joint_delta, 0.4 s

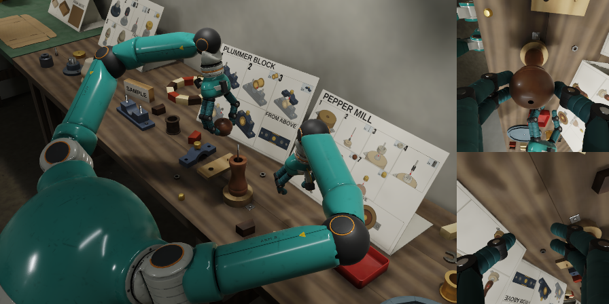R joints 120 68 -74 98 106 -75 -94, 559 -111 118, 16 32 -93, -88 47 0, 44, tips 0 -31 146, 12 30 147, -12 30 147. L joints 139 68 -78 93 -56 92 62, 493 110 233, 1 -25 -97, 100 3 0, 47, tips 0 32 145, 12 -31 147, -12 -33 146. Torso joints 379. Base. Camera -212 -753 930, 52 63 -58, 76 -65 -1

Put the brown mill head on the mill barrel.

R500500500501500500500501t500500500i500500500m500500500 L511412507444496496516485t500488498i500508498m500510498 B500500500
